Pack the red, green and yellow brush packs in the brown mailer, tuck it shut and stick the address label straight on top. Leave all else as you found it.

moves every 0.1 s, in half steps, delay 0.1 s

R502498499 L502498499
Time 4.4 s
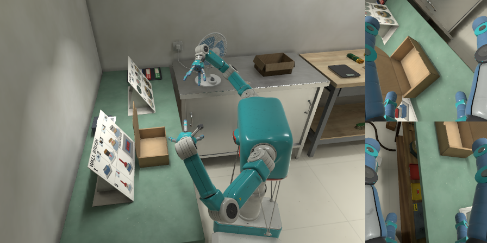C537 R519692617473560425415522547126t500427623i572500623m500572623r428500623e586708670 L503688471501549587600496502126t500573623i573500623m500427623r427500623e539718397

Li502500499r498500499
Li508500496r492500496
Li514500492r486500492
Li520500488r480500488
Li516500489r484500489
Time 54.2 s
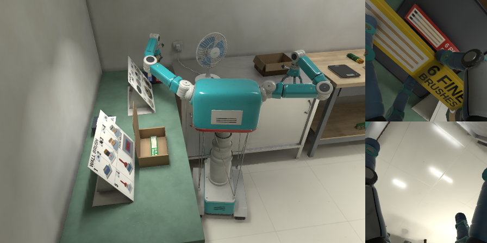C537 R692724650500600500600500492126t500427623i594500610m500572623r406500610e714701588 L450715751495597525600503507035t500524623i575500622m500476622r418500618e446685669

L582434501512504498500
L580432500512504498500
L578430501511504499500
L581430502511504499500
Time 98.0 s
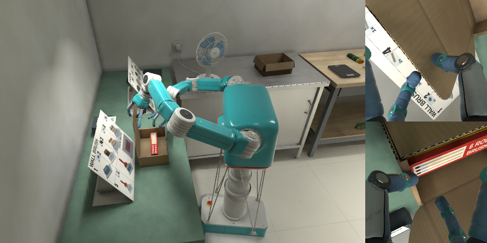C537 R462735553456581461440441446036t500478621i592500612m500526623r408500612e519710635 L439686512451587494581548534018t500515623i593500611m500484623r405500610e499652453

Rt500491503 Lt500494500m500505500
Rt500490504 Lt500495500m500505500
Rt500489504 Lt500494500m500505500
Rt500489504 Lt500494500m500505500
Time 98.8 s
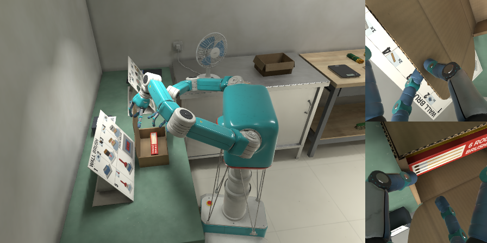C537 R462734553456581461440441446037t500476622i592500612m500526623r408500612e519709635 L439686512451587494581548534002t500506624i593500611m500490624r405500610e499652453

Rt500486503 Lt500484488i496500503m500525482r505500504
Ri502500498 Li495500504r505500504
Rt500486503 Lt500485490i495500504r506500504
Rt500485503i504500496 Lt500486491i495500504r505500504
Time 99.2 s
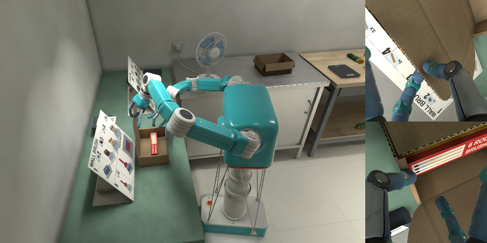C537 R462734553456581461440441446038t500475622i592500613m500526623r408500612e519709635 L439686512451587494581548534000t500504622i589500615m500492623r411500615e499653453

L500494500r505500503
Lr505500503
Rt500485504 L500494500
Lr504500502
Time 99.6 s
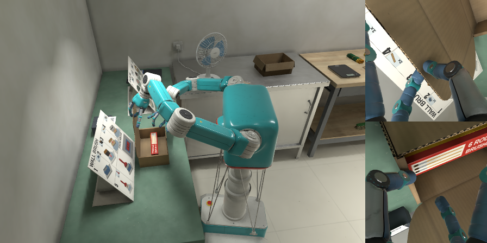C537 R462734553456581461440441446039t500475622i592500612m500526623r408500612e518709635 L439686512451587494581548534000t500504622i585500617m500492623r417500618e499652453

Rt500484504 Lr504500502
hold
Rr498500498 L504498500500500504500r504500502
Ri502500498 L514498501499500510500
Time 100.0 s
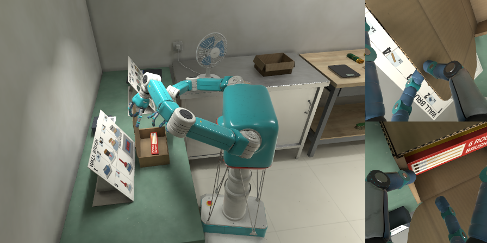C537 R462734553456581461440441446039t500474623i592500612m500526623r408500612e518709635 L439686512450586494580549534000t500504622i585500617m500492623r421500620e499652452

Rt500485503r496500496 L526502502499500514500
Ri504500496 L537504505498500522500
L541510505497500524500r502500501
L542514507496500527500
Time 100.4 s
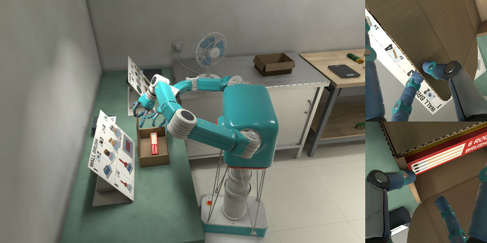C537 R462734553456581461440441446039t500474623i592500612m500526623r408500612e518709635 L446687513438578493572561533000t500503622i585500617m500492623r423500621e501651448

L538520507496500530500
L534528504494498531500t500488492m500525482
L527538504494496531500
Rt500486503 L520546503494492531500t500492495e493506524
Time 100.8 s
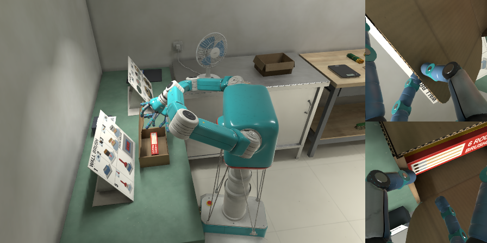C537 R462734553456581461440441446039t500474623i592500612m500526623r408500612e518709635 L453690514421560490555577531000t500499619i585500617m500489624r424500622e501650448

Rr498500498 L512552501495488528500t500496498m500528480e489512538
Ri502500498 L502558499494484523500t500493495m500528481e484522545
Rt500486502 L492562498493484517500e481530544
Rr498500498 L487560498493488513500e483532541
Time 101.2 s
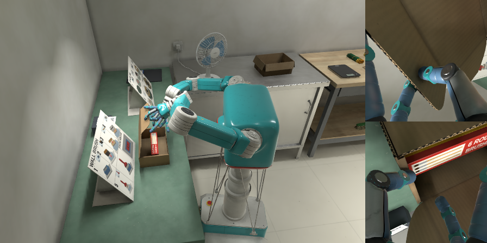C537 R462734553456581461440441446039t500474623i592500613m500526623r409500613e519709635 L455697515411542482535588534000t500496617i586500617m500486625r424500622e499652456

Ri502500498 L487552498493490508500t500497498i499500500m500517492
L490538499496494505500t500497498i502500499m500501500
L494530501t500497497m500499500
Rr496500497 L496530500t500498497i502500499m500499499
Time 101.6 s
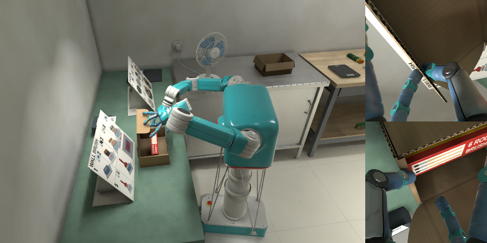C537 R462734553456581461440441446039t500474622i590500614m500526623r410500614e519709635 L454705515410536477528590532006t500500620i586500616m500481626r424500622e497657461

Rt500487504 L494528501t500501497m500501498
L491528500t500510500i503500498m500500497r494500497
Rr497500497 L491528500t500514502i505500496m500504496r489500494
Rr497500497 L491528500t500525504m500498495r488500493
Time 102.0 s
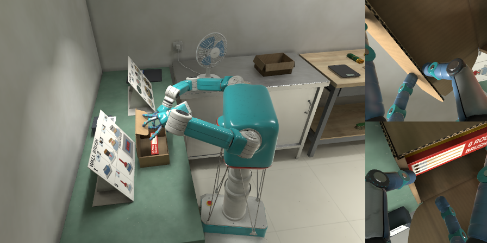C537 R462734553456581461440441446039t500474622i590500614m500526623r407500611e519709635 L453710516410536477528590532022t500508619i589500615m500472626r420500620e496660462

Rr497500497 L500516500t500518504i504500497m500500495r489500493
Rr498500498 L514500501i504500497m500502495r490500493
L533488498i504500496r492500493e506484503
L548484492i503500497m500503498
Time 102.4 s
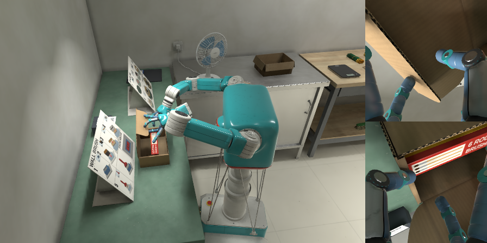C537 R462734553456581461440441446039t500474622i590500614m500526623r408500612e519709635 L456710516410537477529590533042t500526623i593500611m500470621r407500611e496659463

Rr496500496 L559486484499498498500t500501500i503500497m500503499r497500497e510476501
L569490476i504500496m500503500e512474501
Rt500488503 L565494469501504493500m500502501e510478481
L547498461503510485500m500502502
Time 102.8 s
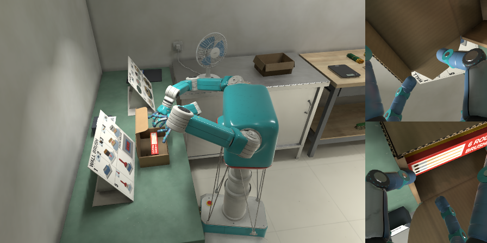C537 R462734553456581461440441446039t500474622i590500614m500526623r408500612e519709635 L470708511411539478531589533040t500526623i593500611m500473621r407500612e498654461

L531502452506516477500i504500497m500500502
L522508445505522472500
R498500501 L517510443507524471500
R501484502 L511510444507522471500i501500499
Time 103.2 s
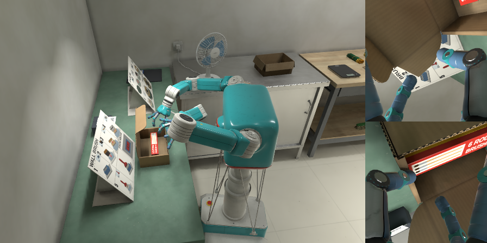C537 R462734553456581461440441446040t500473623i590500614m500526623r408500612e518709635 L475710500418556493552580530040t500527623i596500609m500473623r407500611e501653439

R498468508498504496500t500489503 L504510445507522471500
R491456521495510491500 L499510448507524471500e557512383
R484458534493516483500t500506499 L491508450507524471500
R478468544492522477500t500509498 L481508453507524471500
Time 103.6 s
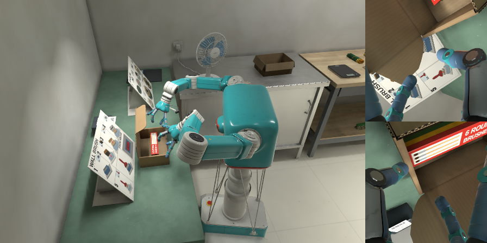C537 R460726557459583461432444452049t500464626i590500614m500526623r408500612e518705636 L475713489432573510573565523040t500527623i596500609m500473623r407500611e512656414

R475478550491524475500t500509498 L473510458507524471500
R473480551491526475500 L466510459507524471500
R475482550490526473500 L465508460505522472500
R476484547491524475500 L464508463506522474500
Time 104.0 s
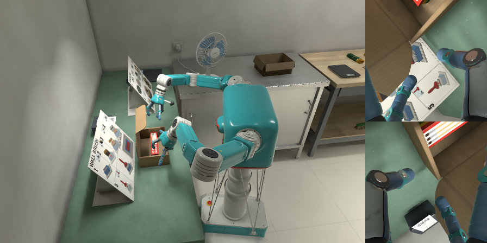C537 R455723568469587462415456470041t500472624i590500614m500526623r408500612e518701637 L469716480452585524588546512040t500527623i596500609m500473623r407500611e522661401

R481486540492520481500 L470508471505518479500
R486488528495514487500 L480504479504512486500
R492492515498508492500 L490500490502508492500
hold
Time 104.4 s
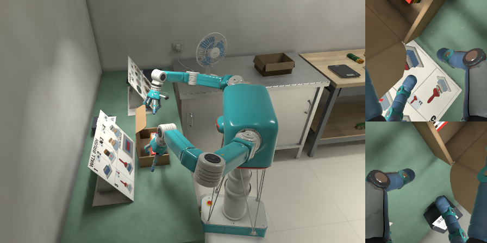C537 R451721575474589462408465482041t500473624i590500614m500526623r408500612e517699637 L464718476466589531594535504040t500527623i596500609m500473623r407500611e523663399

L502498499
hold
R503498501
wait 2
R503498501 L502500499
hold
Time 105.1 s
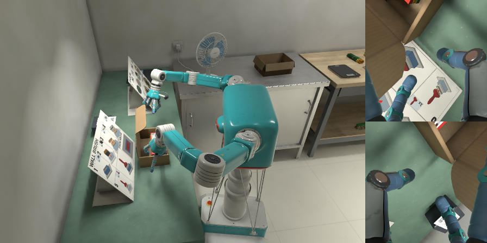C537 R451721575474589462408465482041t500473624i590500614m500526623r408500612e518699637 L464718475466589531594534504040t500527623i596500609m500473623r407500611e523663399

hold
hold
R487498498 L489498497
R468500495497500499500 L471500493502498499500
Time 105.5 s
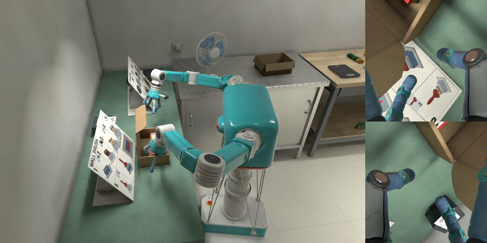C537 R451721575474589462408465482041t500473624i590500614m500526623r408500612e517699636 L464718475466589531594534504040t500527623i596500609m500473623r407500611e523663399

R441500491 L443502488e480504513
R424498486497500499500 L424504486504496500500e472508520
R430498472497500499500 L425504500e463510529
R448498458499502498500 L437502518502496499500
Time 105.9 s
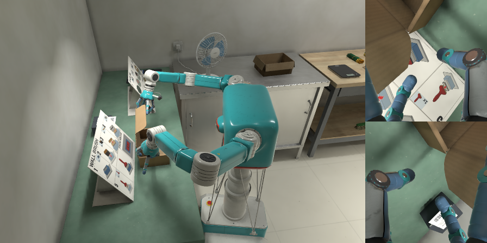C537 R438721573475588460408466482041t500473624i590500614m500526623r408500612e511696624 L451720473466588532594533507040t500527623i596500609m500473623r407500611e517665404

R476496452500504500500 L464498538500494500500
R502496453500508500500 L490498544501492502500
R516496466498520501500 L506496536501482502500
R517496482498530501500e505502518 L514496522500470500500
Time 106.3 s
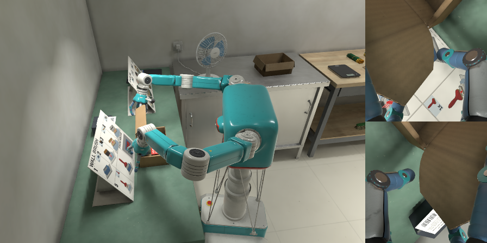C537 R433721563474588461406467487041t500473624i590500614m500526623r408500612e508695617 L444720481465588531594533512040t500527623i596500609m500473623r407500611e510665411

R519498492500534500500 L517496514500464500500
R522496495500536500500 L520496512500464500500
R528498494500536500500 L525498512500464500500
R531498495498536501500 L528498514500464500500
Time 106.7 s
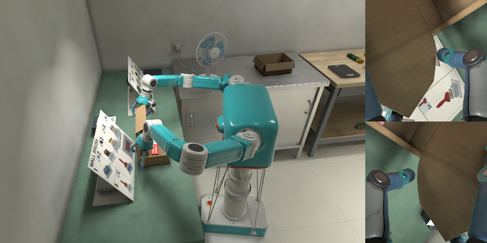C537 R437721561465588469406467511041t500473624i590500614m500526623r408500612e510695621 L447720484458588520587533536040t500527623i596500609m500473623r407500611e510661413

R534498491497536499500 L529498516502464499500e494480522
R532498487497536499500i505500496 L528498519502464499500
R531500481497536499500i506500495 L525500525502462499500m500504499
R531500477497536499500m500497499 L523500531502464499500i501500499m500506499
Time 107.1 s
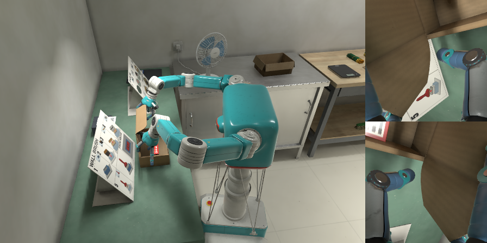C537 R443721559457588479413466536044t500473624i591500613m500529624r408500612e510696623 L453720487454588509575533558045t500527623i596500609m500469624r407500611e508658419

R529500470499532498500i505500495m500496499 L519500535502466499500m500507499
R525500466499528498500m500494499 L516500537500470500500m500509499
R520498466499520498500i504500496m500492498 L510498535500478500500m500510498
R516498471500512500500i504500497 L505498531502486499500i502500498m500510498
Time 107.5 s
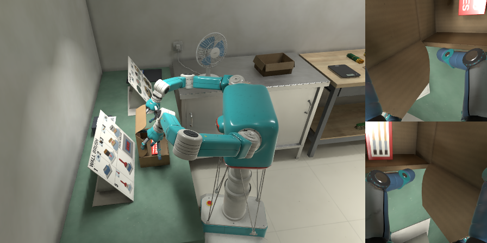C537 R448722554454588489424467556046t500473624i594500611m500531624r408500612e509696618 L456720494452588499559534573044t500527623i595500609m500469624r407500611e503656428

R510498481500506500500m500491498 L504498520m500510497
Ri502500498m500491498 L502498508
R498498505500494500500m500491498 L501498493499504498500
R492496518500488500500m500491498 L498498480499510498500m500508498
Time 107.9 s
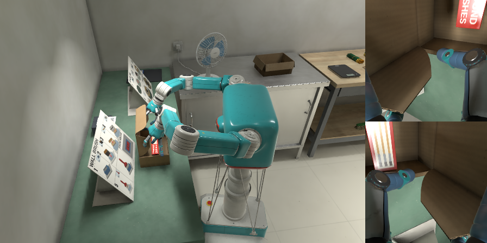C537 R450722551453588491426467559043t500473624i597500608m500528624r408500612e508696616 L457720497452588497556533576040t500527623i596500609m500473623r407500611e503656430

R486496528500480500500m500492498 L494498467499520498500m500506498e518502461
R483496536502474499500t500502499i499500501m500496499 L493496458500526500500t500498500m500502499
R496496555502478499500t500503499m500499500r498500498 L509496445500522500500t500497499i499500502m500504499
R515494569501484502500 L532494437500514500500t500493498i496500503m500509497r499500500
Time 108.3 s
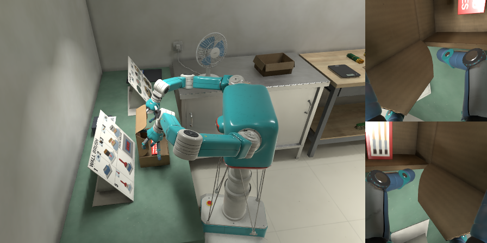C537 R447722558456588484418467547036t500473623i597500608m500523622r408500612e511697624 L455720489452588504567533566035t500526623i597500607m500478622r407500611e508657419

R549484565t500501500m500502501r496500496e535500572 L563484452500508500500t500490496i495500504m500514494r503500502
R571474548500496500500e533488564 L582474471499504498500t500501501i499500500m500495502r497500497
R556466529504488500500e522484540 L561468487496510497500i502500498
R527466513509478500500 L529466495493522499500i503500498
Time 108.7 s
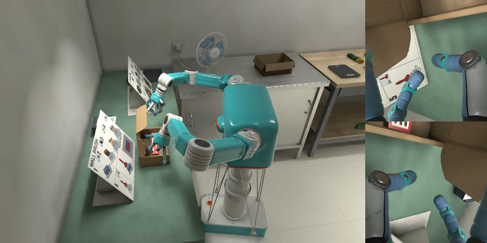C537 R457718570456588481415466541036t500475623i596500609m500524623r408500612e517696637 L469717480453588507571533562023t500520621i591500613m500484620r407500611e517655409

R500464500510472501500 L500464500490530499500
R488468495512468501500 L487468500489532497500i503500497
R482466492512466501500 L480466502490532499500i504500497
R480468493512466501500 L480466502488534499500e502490504
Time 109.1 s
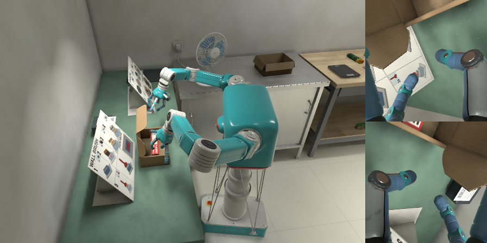C537 R457711570460589479409464518036t500475623i596500609m500524623r408500612e516691635 L468710480456589510583536542035t500524623i593500611m500476623r404500609e519654408

R480466493512466501500 L480466502488534499500e499490507
R482466492512468501500 L479466502490534499500e498494508
R482466492511468503500 L478466501490534499500
R481466490511466503500 L480466502488534499500
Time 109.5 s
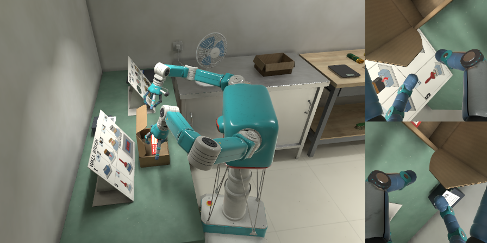C537 R452705568466591477407463492036t500475623i596500609m500524623r408500612e513685629 L464703481461591514591537517035t500524623i596500609m500475623r404500609e519652410

R480466493513466502500 L481466503488534499500
R482468492512466501500 L479466502488534499500
R480470493512466501500 L478470501490534499500
R479472491511466503500 L478472501490534499500
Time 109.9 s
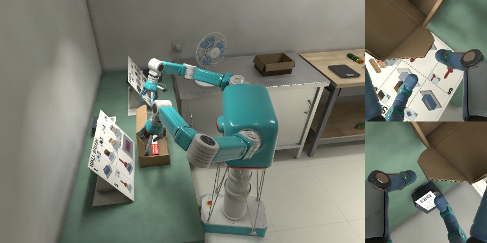C537 R448698566472593476413464466036t500475623i596500609m500524623r408500612e511679622 L459697481466593516593536490035t500524623i596500609m500475623r404500608e516652412

R476476490511468503500 L476476502488532499500
R471480488510472501500 L470480503488528499500
R451488485507482501500 L450490500493518499500
R435498481 L432500500e472506536
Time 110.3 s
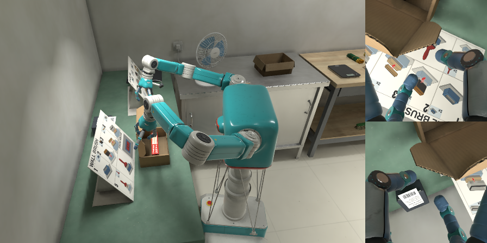C537 R441694564476594476423467445036t500475623i596500609m500524623r408500612e508674610 L452693482471594516588533467035t500524623i596500609m500475623r404500608e512653418

R442504481r498500498 L441504500
R461506487 L462504500
R484502495r496500496 L482500501
hold
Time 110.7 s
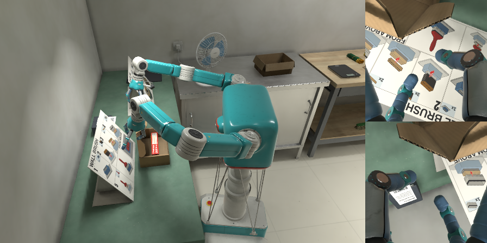C537 R431696561477594477424467444036t500475623i596500609m500524623r409500613e507670595 L441694482472595516588532466035t500524623i596500609m500475623r404500608e507654423

R500496500
hold
R502496499
hold
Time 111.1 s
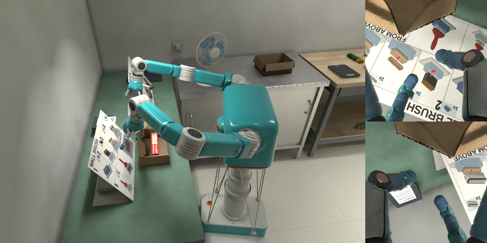C537 R430695561476594477424467444036t500475623i596500609m500524623r408500612e507670595 L440694482471594516588533466035t500524623i596500609m500475623r404500608e507654423

hold
R507506496499496503500 L504504503501506502500
R512518493499492503500 L506514506501510502500
R513530495499490503500 L507528510499512503500
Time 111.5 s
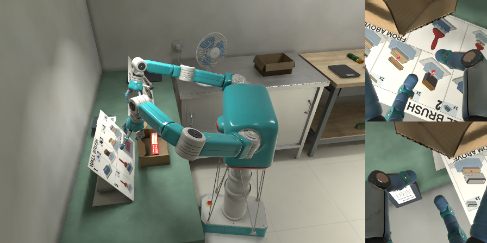C537 R431697560476594476426466442036t500475623i596500609m500524623r408500612e507672599 L441695482471594517587533464035t500524623i596500609m500475623r404500608e507655422

R511536494499490503500 L507536510500510504500
R510540493500498500500 L507540508
R507540492500506500500 L506540506500498500500
R509536491501514497500 L507538508500490496500
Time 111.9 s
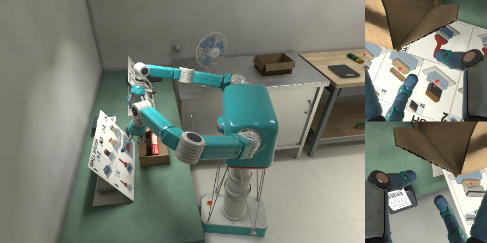C537 R433705559476594474428465440036t500475623i598500607m500524623r408500612e506679604 L442703484470594519584535459035t500524623i596500609m500475623r404500608e507658421

R512530489503522494500 L507532512501480493500
R516518482503524494500i497500503 L511520517501476493500e492494518
R518506479502522495500i496500503 L514508522499478494500
R516500480503518496500 L512500523500482496500
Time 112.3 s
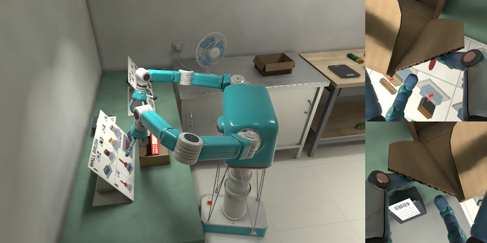C537 R436710556477595479419469451036t500475623i599500606m500524623r408500612e506682604 L444709487472595515591531471035t500524623i598500607m500475623r404500608e505658424

R512500480501512497500i496500503 L508500523500486496500i498500502
R508500477502506499500i496500503 L502498521499492498500
R508502477i498500502e498496492 L503500523t500501500i497500502
R518506483505496504500e501502511 L513504520497504504500
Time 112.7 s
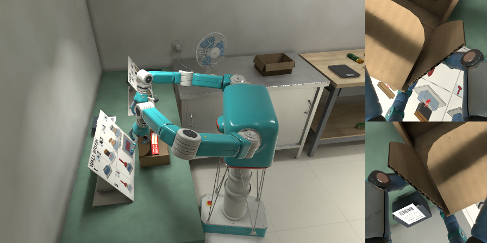C537 R438711553477596481415471457036t500475623i597500607m500524623r408500612e506681603 L445710492473596512593529479036t500525623i597500607m500475623r404500608e503657428

R529512491505492509500e504514532 L526512515496508505500i498500501
R538518498507492508500i498500503r498500498 L533518511492508507500i498500502
R538520500507492508500t500501501i496500504 L538520511490508507500t500499501i500500501
R541526500507492510500r496500496 L539524509490508507500
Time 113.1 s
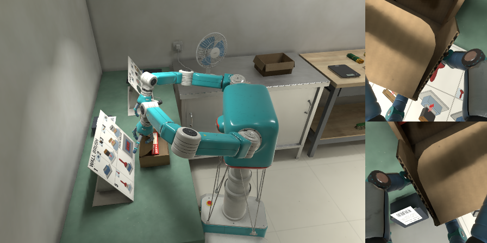C537 R444713551474595483419469451036t500475623i598500607m500524623r408500612e507685610 L450712494470595510591531473037t500526623i597500607m500475623r404500608e504656427

R538526500507494512500i497500503 L538526507490506507500i497500503
R535530502506496515500i497500503 L536528508491504512500t500499500
R532530501505496518500i497500503 L533530507491504516500
R530532502505498518500t500500499 L529532507491504516500
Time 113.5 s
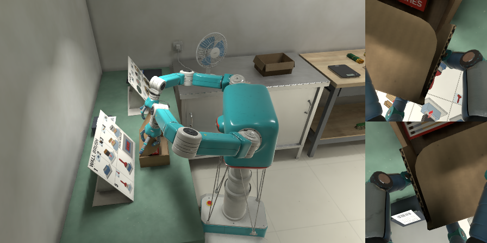C537 R452719552465593486424463446036t500476624i597500608m500524623r408500612e508690618 L458718496464593505587536467036t500525624i597500607m500475623r404500608e504655427

R526532502505498518500 L526534506491502516500i497500503e497496515
R522532502502500521500e509520525 L522534504491500521500
R519532501500502525500e512518530 L520532503493498524500i496500503
R519530501496502527500e513526529 L520532503496498527500t500500499
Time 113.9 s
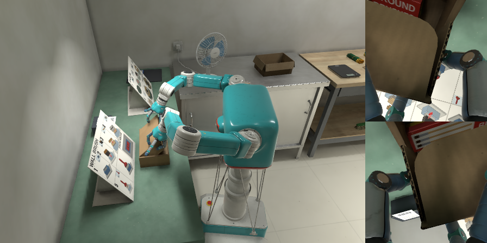C537 R456726552452587488431454444036t500476623i596500609m500524623r408500612e511694624 L463725497451587500581546463035t500524624i597500608m500475623r404500608e503655430

R517532502495502525500r498500498 L517534502498496526500
R512524501497502520500 L512526501498496522500
R507516501498502513500i497500502r496500496 L509516500499498514500t500501500i496500503
R504508500499502507500i497500502 L504508500
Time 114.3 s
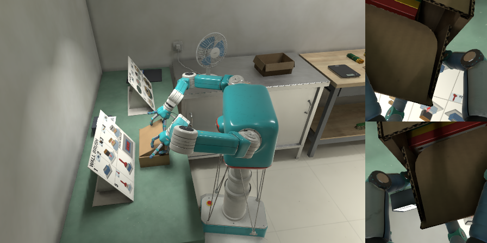C537 R459732553438577486439442446036t500476623i595500609m500525623r409500613e513700628 L466731497437577498572558463036t500524623i596500608m500474623r404500608e501658433

Li496500504
Rm500498499 Lm500502499
Ri496500502 Lm500503499
Rt500499501m500497499 Li497500502
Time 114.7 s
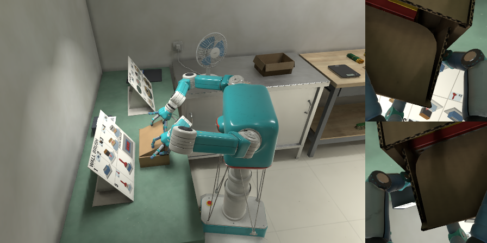C537 R459733553436576487440440446038t500476623i595500609m500527624r408500612e513700629 L466732497435576498571560463038t500525623i596500609m500473623r404500608e501658433

R502500499502498495500i496500503 L502500499498500496500t500498499i499500501m500506498
R503502501506496490500t500496500i498500501m500499499 L502502499496502488500t500496499i499500501m500508497r501500501
R505504502511494483500t500496500i498500502m500499499 L506502499492508481500t500498499i499500501m500506498
R506506503514490476500i499500501r498500498 L508506498490512473500t500502500i499500500m500503499r500500501
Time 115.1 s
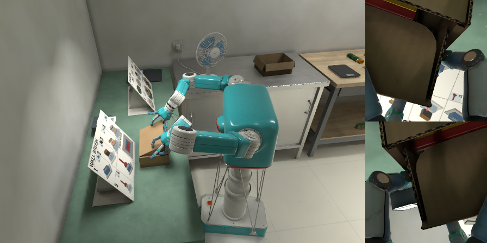C537 R460733553440579487439444444042t500473623i594500610m500529623r408500612e513699628 L466732497439579498573556461037t500523622i597500608m500472623r404500609e501657433

R507506505515482474500t500499500i499500502 L512508496491518471500t500505501i501500499m500501500r499500500
R508510507514474476500t500498500m500497499 L513512495494526472500t500507501i499500500m500499500
R512518509511470483500m500494499r498500498 L515518494496530480500i499500501m500503499
R515526510507470487500i501500499m500490498 L517524493497530486500m500509498
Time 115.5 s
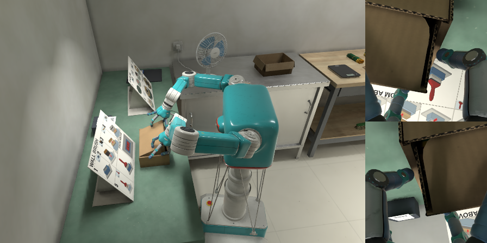C537 R461733554454588487441458431055t500471623i594500610m500539624r409500613e513696628 L468732496452588501575541448054t500528623i597500608m500460624r404500609e503657428

R515532508504476491500i502500498m500484498 L518530495497524490500m500515498e502508487
R514538504505482493500i503500498m500478497 L514536497496518493500m500521497e497512495
R513544502508488493500m500472496 L514542497m500528497e490518503
R512548501510490493500m500464495 L514544497493508490500m500535496
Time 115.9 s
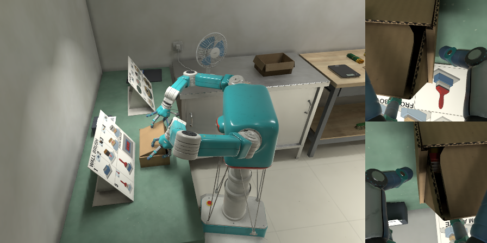C537 R462736556456588480450458424070t500470623i596500609m500553624r410500614e514698631 L469735495453588509567542438070t500530623i596500608m500446623r404500609e504659425

R512544501m500458494 L512542498m500542494
R512540501t500505500m500484501r494500494 L512536498t500496500m500516501
R513526502t500510500m500497501 L514522497t500489500m500503500
R514508504t500505499i499500501m500491501r494500495 L514504497t500497499i499500501m500510501r501500501
